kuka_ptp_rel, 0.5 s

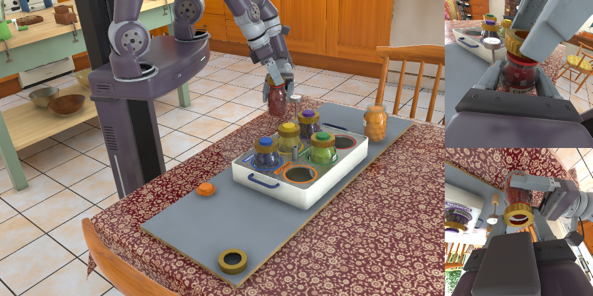R joints -42 15 39 95 -34 11 -131, 401 89 165, 34 16 -93, -43 90 0, 58. L joints 21 38 81 46 -103 -83 -166, 400 86 97, 17 -97 -16, -98 -17 -1, 69. Torso joints 709. Base. Camera 796 -1200 660, -38 79 -48, 92 38 -10

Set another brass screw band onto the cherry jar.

R: PTP_REL {A1 -0.61, A2 0.46, A3 3.74, A4 -3.33, A5 -3.47, A6 -0.54, A7 4.08}
R: GRIP(47.3)
L: GRIP(58.0)
